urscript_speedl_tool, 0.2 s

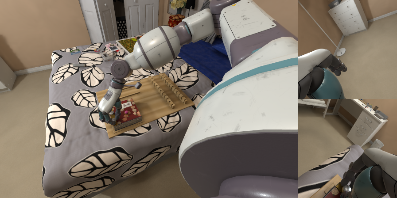R -173 537 401, 3 100 0, -69 2 -72, 11, tips 22 42 153, 34 74 155, 9 74 155. L -714 232 -60, 0 100 0, 87 0 -50, 119, tips 22 14 152, 30 -130 154, 6 -130 154. Base. Head -60 45. Camera 1307, 0 71 71, 100 0 0

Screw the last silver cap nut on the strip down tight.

speedl(in_tool([0.000, -0.005, -0.004, 0.02, 0.01, 1.08]), a=5) # right
rq_move(255) # right
set_thumb([0.000, 0.000, 0.000]) # right
set_index([0.000, 0.000, 0.000]) # right
set_middle([0.000, 0.000, 0.000]) # right
speedl(in_tool([0.000, 0.000, 0.000, 0.00, 0.00, 0.00]), a=5) # left
rq_move(0) # left
set_thumb([0.000, 0.000, 0.000]) # left
set_index([0.000, 0.000, 0.000]) # left
set_middle([0.000, 0.000, 0.000]) # left
set_base([0.000, 0.000, 0.00])
set_head([0.00, 0.00])
